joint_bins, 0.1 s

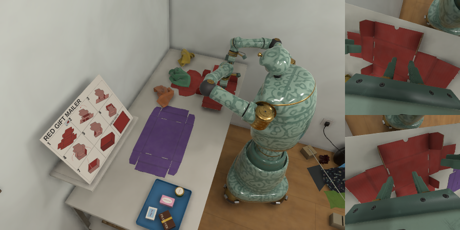R joints 84 67 -67 112 131 -102 61, 472 -274 116, -1 34 -94, -24 91 33, 51. L joints 114 4 -103 100 112 -67 129, 434 -119 109, 6 -33 -94, -24 91 -34, 32. Torso joints 218. Base. Camera 34 1212 1296, 35 -57 -74, -85 -52 0

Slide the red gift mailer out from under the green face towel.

132 118 127 124 112 130 131 137 125 125 128 106 145 113 112 74 128 128 128 128
